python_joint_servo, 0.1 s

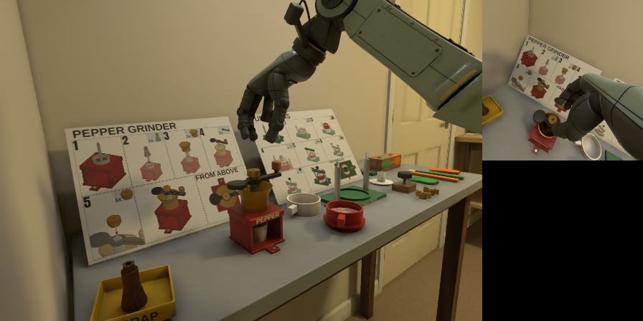R joints -10 -6 139 10 -93 14, 467 139 1099, -1 27 -96, 100 9 2, 42, tips 19 25 148, 31 86 150, 8 86 150, -14 48 79. Torso joints 804. Camera 40 459 1152, 83 -53 -20, -55 -84 -5
arm.servo_j([-0.173, -0.107, 2.419, 0.166, -1.616, 0.241])
arm.gripper.move(0.042)
arm.move_thumb(0.019, 0.025, 0.148)
arm.move_index(0.031, 0.086, 0.150)
arm.move_middle(0.008, 0.086, 0.150)
arm.move_ring(-0.014, 0.048, 0.079)
torso.move(0.804)

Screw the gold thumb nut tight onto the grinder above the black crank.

arm.servo_j([-0.118, -0.110, 2.469, 0.231, -1.651, 0.327])
arm.gripper.move(0.043)
arm.move_thumb(0.019, 0.025, 0.149)
arm.move_index(0.030, 0.087, 0.151)
